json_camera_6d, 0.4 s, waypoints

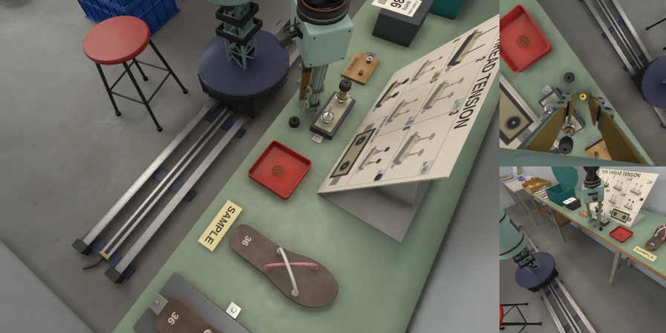R 146 -171 737, 7 46 89, -20 -86 46, 32. Camera 1381, -7 -46 -89
{"arm": {"position": [0.146, -0.171, 0.737], "rotation": [-0.977, 0.209, -0.028, -0.198, -0.863, 0.464], "gripper": 0.032}}

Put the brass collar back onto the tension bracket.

{"arm": {"position": [0.147, -0.166, 0.746], "rotation": [-0.977, 0.209, -0.028, -0.198, -0.862, 0.467], "gripper": 0.032}}
